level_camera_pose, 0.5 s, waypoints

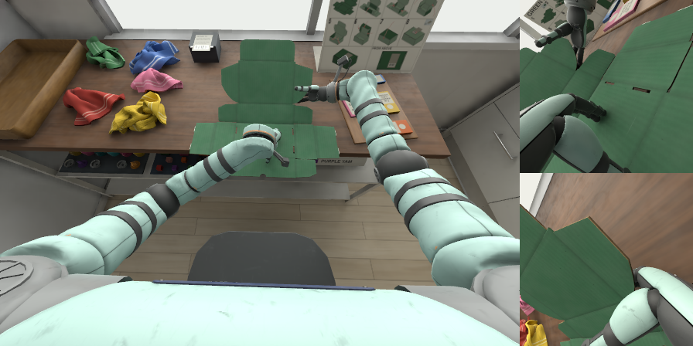R 117 444 505, -100 -4 -3, -5 86 51, 81, tips 13 -11 103, 18 90 104, 3 90 105. L 43 523 328, 0 100 3, -38 3 -93, 81, tips 13 11 103, 18 -89 104, 4 -90 104. Base. Head 2 55. Camera 1295, 0 91 41, 100 1 0
R529611376400496497495586551081t500500500i500500500m500500500 L511631332500600503462503407081t500500500i500500500m500500500 B500500500 E500500

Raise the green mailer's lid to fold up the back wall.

R531608360405507471478551583081i500499500 L510633332500600500462500407081t501498500m500502502 E497497
